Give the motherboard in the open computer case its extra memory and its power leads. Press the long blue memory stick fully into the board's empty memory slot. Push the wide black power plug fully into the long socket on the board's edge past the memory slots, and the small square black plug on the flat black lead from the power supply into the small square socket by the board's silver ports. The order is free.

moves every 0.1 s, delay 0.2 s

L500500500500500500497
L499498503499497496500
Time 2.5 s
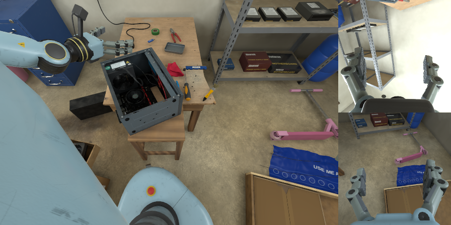C559 R627593266543552574590479462104e546548169 L453576374548528583417484553104e378507290

L499495507497494491492
L497492513495489484500
L496489518493484477494
L494489519492481473500
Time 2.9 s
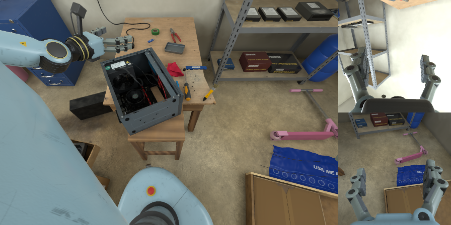C559 R627593266543552574590479462104e546548170 L452574378542524587410501543093e379508291

L493490519492481472494
L492492517492481472500
L491494516492481471494
L491495514492481471500
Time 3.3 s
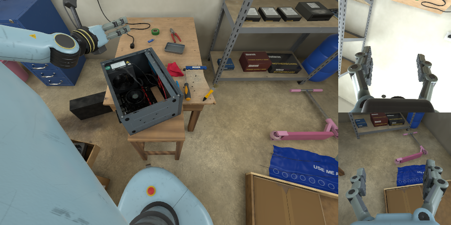C559 R627593266543552574590479462104e546548169 L450570385529521593409538519084e382512292

L491497513493481472494
L492498511493481472500
L492500510493481471493
L493502508494481471500
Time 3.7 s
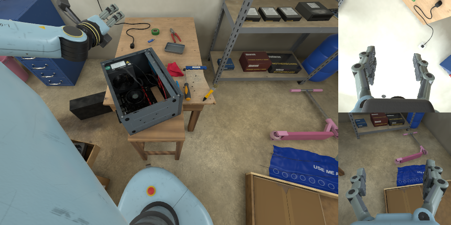C559 R627593266543552574590479462104e546548169 L446569391511523597432573491072e385516293

L494503506494481472493
L495504505494481472500
L496506503494481472494
L497508501493480472500
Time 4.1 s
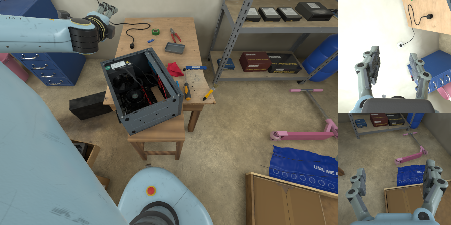C559 R627593266543552574590479462104e546548169 L444570394495530595474592470059e389520294

L499508500493480472493
L502509498494480472500
L503510496494480473493
L506511494493479473500
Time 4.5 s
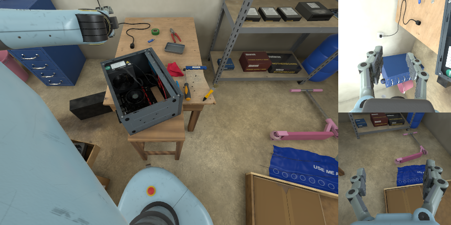C559 R627593266543552574590479462104e546548169 L443575393482545588529587461045e394524296

L508511493492479473493
L511511492492479474500
L512511490492478474492
L515510488491477475500
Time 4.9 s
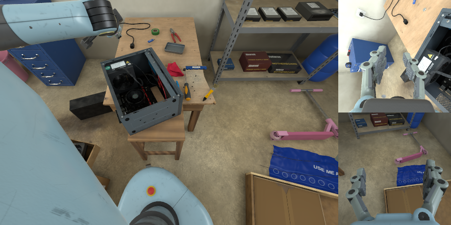C559 R627593266543552574590479462104e546548169 L446579391478560577566568467034e398527298

L518509486490477475492
L522508484490477476500
L524508482489477477491
L527505481488477478500
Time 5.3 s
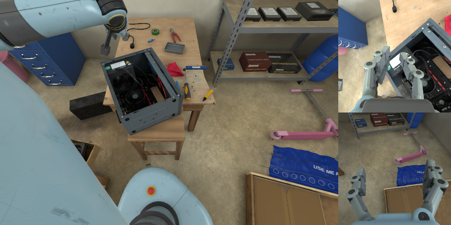C559 R627593266543552574590479462104e546548169 L454583385479577560593535487020e404530301

L529503479486476478493
L532500477485476479500
L534497475484476480494
L532494477485479483500
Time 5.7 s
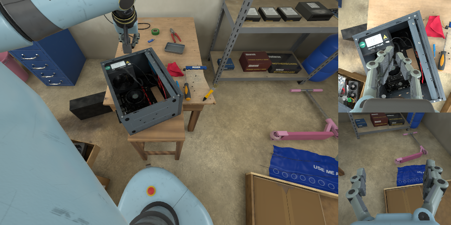C559 R627593266543552574590479462104e546548169 L468584375491593536597501522003e411532304

L526494481487484487500
L516496488492491493500
L506498495496497497500
hold
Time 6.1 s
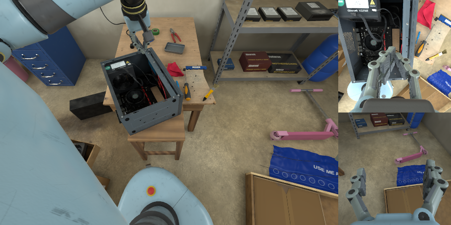C559 R627593266543552574590479462104e546548170 L477583368500598520590492542000e416533307

L499499500500500500500
hold
hold
R500502500 L500503500
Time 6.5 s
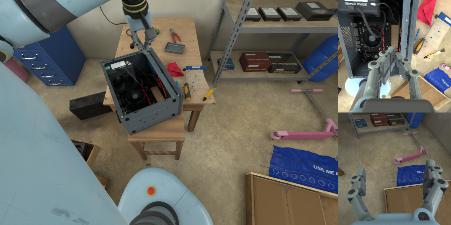C559 R627593266543552574590479462104e546548169 L478582368500598519590492542000e416533307

R500508500e500508500 L499509500e499508500
R499517499e500517499 L499517500e498516502
R499524499e500523499 L500524500e498522501
R500528500e500523501 L500527500e500523500
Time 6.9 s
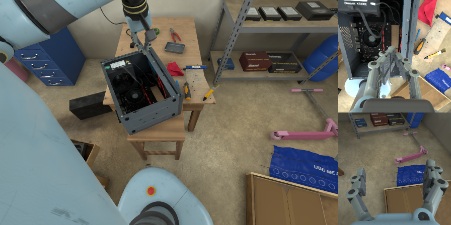C559 R627597266543552574590479462104e546551170 L477587368500598519590492542000e415536307

R500526500500500500500e501522501 L500526500e500522500
R500523499e500521500 L500522500e499520501
R500520499e501521499 L500520500e499519502
R500520500e500521500 L500520500e498519502
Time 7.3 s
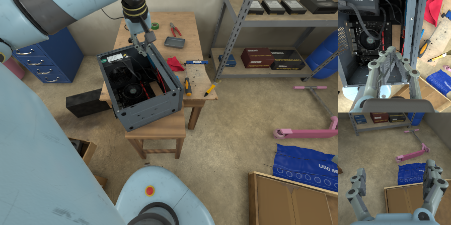C559 R627598262544552573590479461104e546550166 L479587365500598519591492541000e416535305

R500520500e500521500 L500520500e498519503
R500518500e501521499 L500518500e498518503
R500514500e501521498 L500515500e496517505
R500507501e501515498 Le497510505
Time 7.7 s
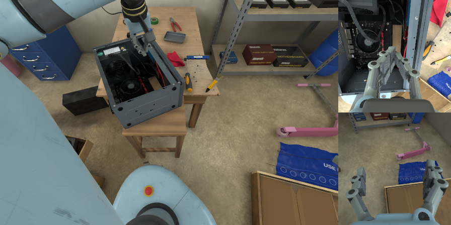C559 R627598267543552574590479462104e548551170 L478587369500598519590492542000e415535309

hold
hold
hold
hold
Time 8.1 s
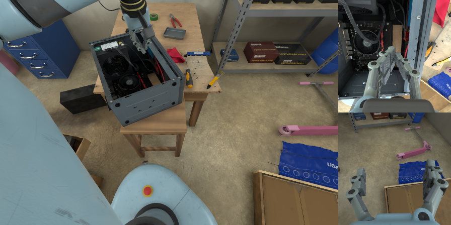C559 R628587268543552574590479463104e549543170 L478577368500598520590492543000e415526310

R500500500 L499510502
L498522505
L496535509499500499500
L496543512
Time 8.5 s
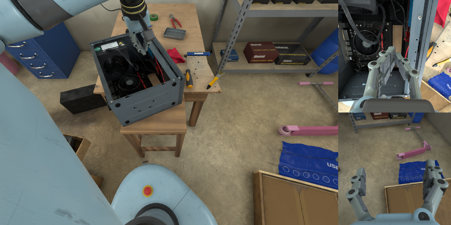C559 R628588268543552574590479463104e549544170 L478582370500598519590492543000e416528308

L494547513499500499500
L494548513
L494548513
L494547513500500499500
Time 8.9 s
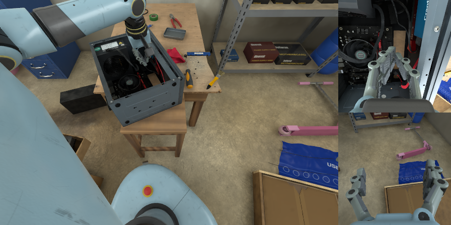C559 R628588268543552574590479463104e549544170 L475604375501599517590492543000e423533306

L492542516
L489534520500500500500
L488522523
L488511523500499500510
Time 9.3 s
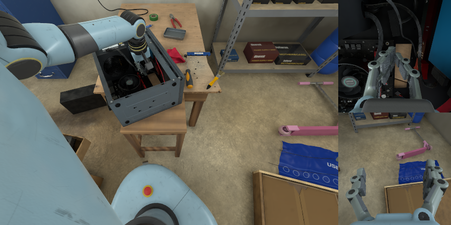C559 R628588268543552574590479463104e549544170 L472619381502599516590491543000e432535309

L489504521501499500508
L491502517501500500521
L495502511
R500500500 L498501506501500500525
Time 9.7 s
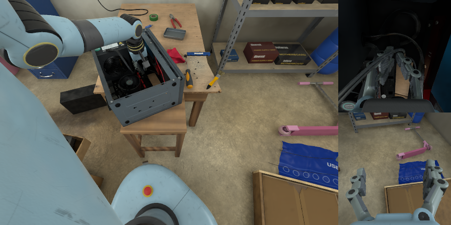C559 R628588268543552574590479463104e549544170 L469622389502599516590491543004e437532315

hold
L499501502
hold
hold
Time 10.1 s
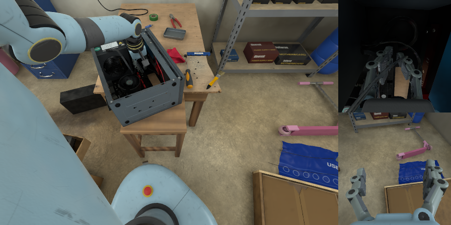C559 R628588268543552574590479463104e549544170 L469623391503599516590490543028e438532316

L497499500
hold
hold
hold
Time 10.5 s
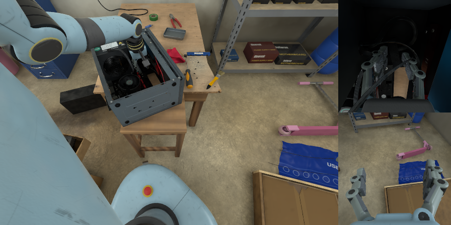C559 R628588268542552574590479463104e549544170 L469623391503599517590490543031e438532316

hold
hold
hold
hold
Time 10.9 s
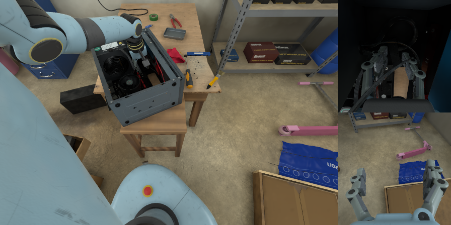C559 R628588268542552574590479463104e549544170 L469623391503599517590490543031e438532316

hold
L497500501
L497501502
L497503502
L497504501
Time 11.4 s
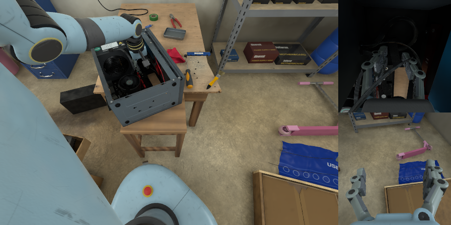C559 R628588268543552574590479463104e549544170 L469623391503599516590490543031e438532316

L497505501
L499500500
hold
hold
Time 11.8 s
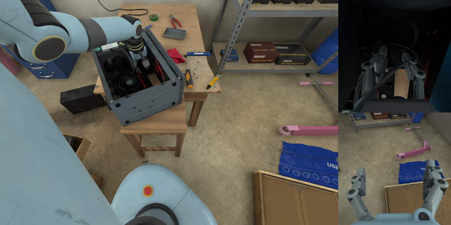C559 R628588268543552574590479463104e549544170 L469624391502599516590491543031e439532317

L498500500
hold
hold
hold
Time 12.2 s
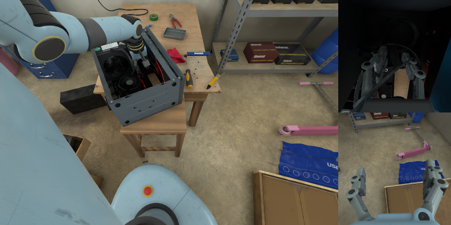C559 R628588268543552574590479463104e549544170 L469623391502599516590491543031e439532316

hold
L497502501
L497503501500501501500
L497503501
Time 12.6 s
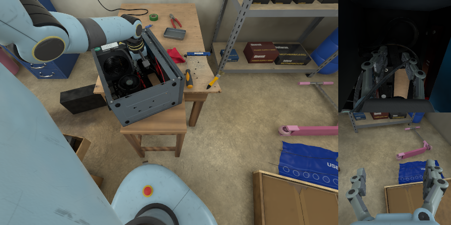C559 R628588268543552574590479463104e549544170 L469623391502599516590491543031e439532316

L498503501
hold
hold
L498502501500500500490
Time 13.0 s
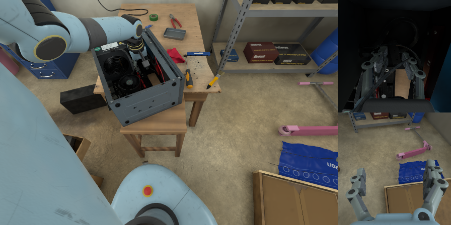C559 R628588268542552574590479463104e549544170 L468624391501599516590492543030e440532317

L498502501501500500481
L499501501
L500501501
hold
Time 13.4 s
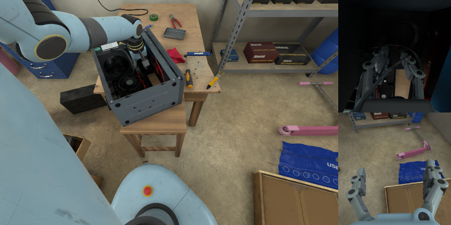C559 R628588268542552574590479463104e549544170 L468624391501599516590492543019e439532317

hold
hold
L500501501500500499490
hold
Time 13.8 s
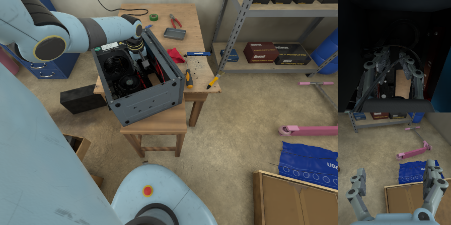C559 R628588268543552574590479463104e549544170 L468624391501599516590492543019e439532317

hold
hold
hold
L501496501
L501491500
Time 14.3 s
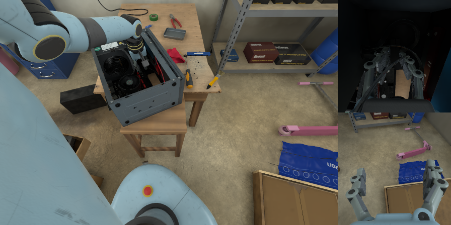C559 R628588268543552574590479463104e549544170 L468624391501599516590492543018e439532317

L502486497
L504485491
L509489482
L514496472
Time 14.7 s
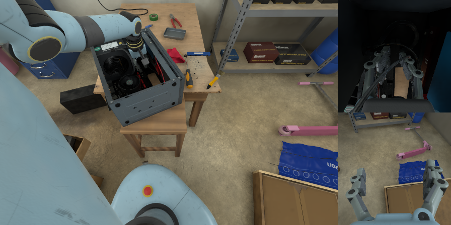C559 R628588268543552574590479463104e549544170 L469620391502599516590491543018e435532315

L517500467
L516500467
L516500467
L516500469
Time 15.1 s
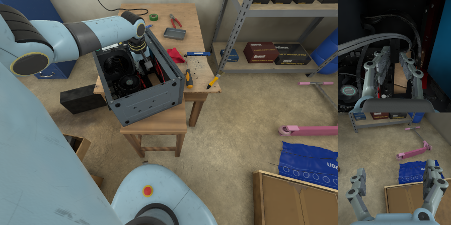C559 R628588268543552574590479463104e549544170 L475618378501599517590491543018e432536306

L514500474
L510500481
L505500490
L503500496
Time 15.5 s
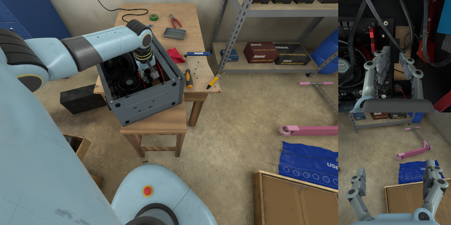C559 R628588268543552574590479463104e549544170 L480618367501599517590492543018e432539298

hold
hold
L500499500500501500500
hold
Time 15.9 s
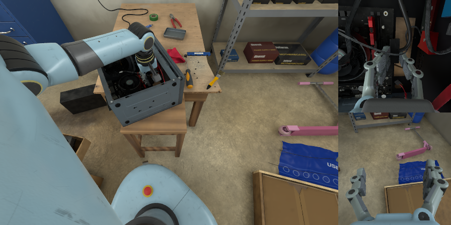C559 R628588268543552574590479463104e549544170 L481618366501599516590492543018e432539297

hold
hold
hold
hold
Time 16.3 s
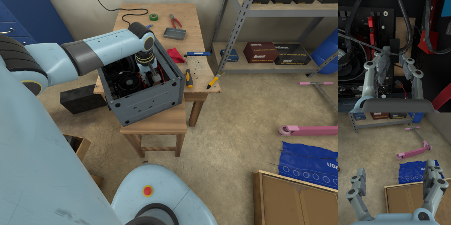C559 R628588268543552574590479463104e549544170 L481618366501599517590492543018e432539297

hold
L500500502
L495500509
L489499518
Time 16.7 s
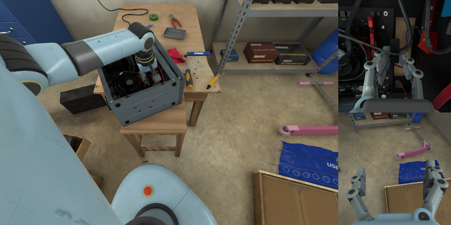C559 R628588268543552574590479463104e549544170 L481618366501599517590492543018e432539297

L486499523
L486499524
L487501520
L489503516
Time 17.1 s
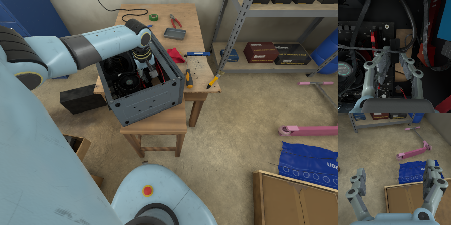C559 R628588268543552574590479463104e549544170 L476618375502599516590492543018e431536304

L494503509
hold
hold
hold
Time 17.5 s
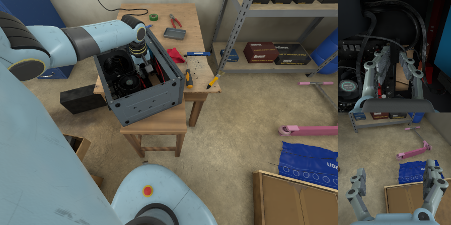C559 R628588268543552574590479463104e549544170 L473619379502599516590492543018e432535307

hold
hold
hold
L499502500
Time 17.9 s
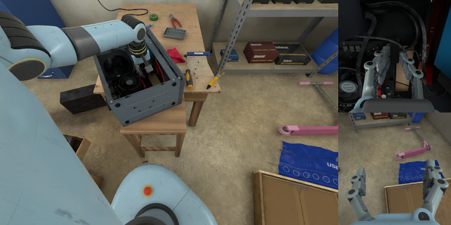C559 R628588268543552574590479463104e549544170 L473619379502599516590491543018e432535307

L499504500
L500499500
L499499499
hold
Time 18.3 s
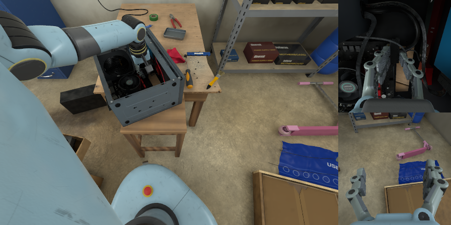C559 R628588268543552574590479463104e549544170 L473619379501599516590492543018e432535307

hold
hold
hold
L502500499499500502500
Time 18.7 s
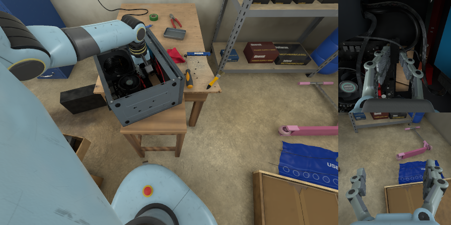C559 R628588268543552574590479463104e549544170 L473619379502599516590492543018e432535307

L504500499498499503500
L504502499
L503503501500500501500
L501503500500500501500
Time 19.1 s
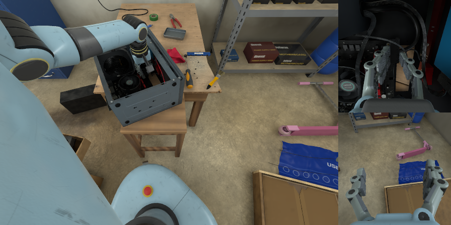C559 R628588268543552574590479463104e549544170 L474619379499599515590495543018e434536307

hold
hold
hold
L501500501500500499510
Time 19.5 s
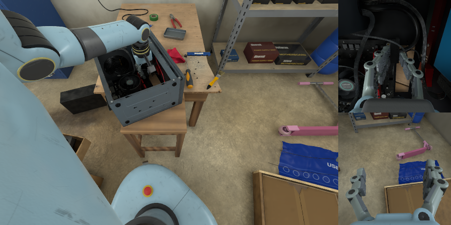C559 R628588268543552574590479463104e549544170 L474620379497599514590496543018e435536308

L501499502500500499506
hold
hold
hold
L500498501
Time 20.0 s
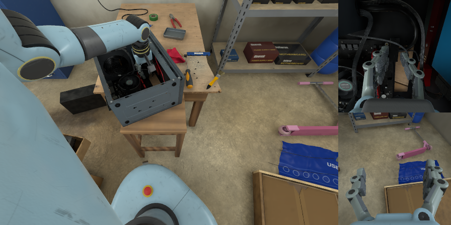C559 R628588268543552574590479463104e549544170 L474620379498599514590496543025e435536308

L500494500
L501489499501500500505
L502484495
L503484492
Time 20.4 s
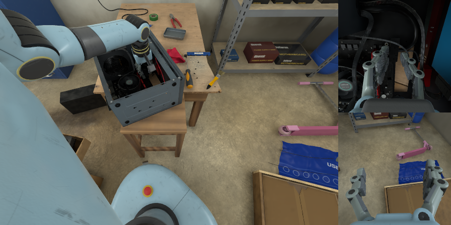C559 R628588268542552574590479463104e549544170 L474618379498599514590496543025e434535308

L502489494
hold
hold
hold
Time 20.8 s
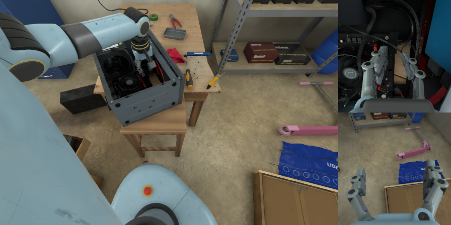C559 R628588268543552574590479463104e549544170 L475613377498599515590495543030e431535306

hold
hold
hold
hold
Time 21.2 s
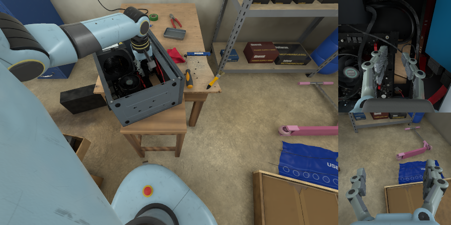C559 R628588268543552574590479463104e549544170 L475613377498599515590495543030e431535306

hold
hold
hold
hold
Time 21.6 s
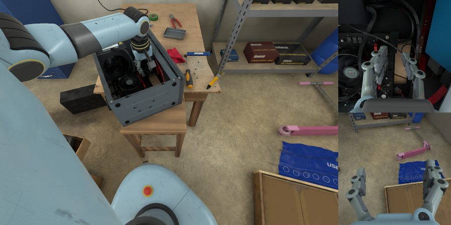C559 R628588268543552574590479463104e549544170 L475613377498599515590495543030e431535306

hold
hold
hold
hold
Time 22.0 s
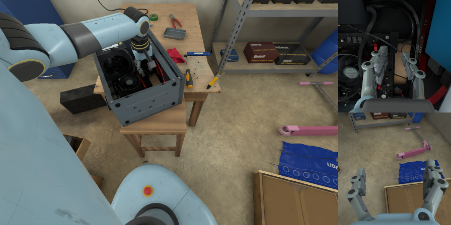C559 R628588268543552574590479463104e549544170 L475613377498599515590495543030e431535306

hold
hold
hold
hold
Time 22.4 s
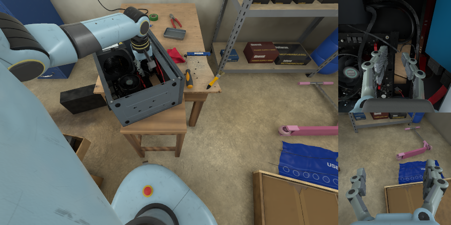C559 R628588268543552574590479463104e549544170 L475613377498599515590495543030e431535306

hold
hold
hold
hold
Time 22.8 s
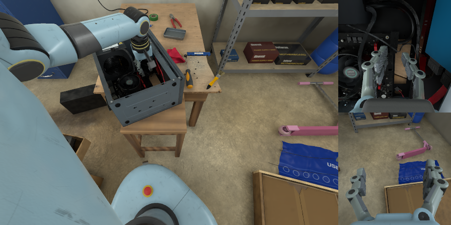C559 R628588268543552574590479463104e549544170 L475613377498599515590495543030e431535306

hold
hold
hold
hold
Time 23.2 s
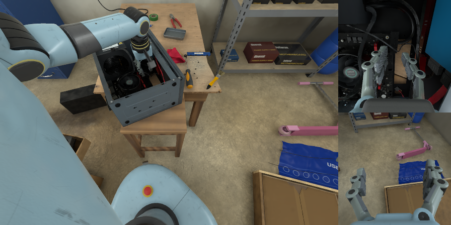C559 R628588268543552574590479463104e549544170 L475613377498599515590495543030e431535306

L500500500500506501503
L500500501501513501505
L500499501502520501500
L499499501503526501503
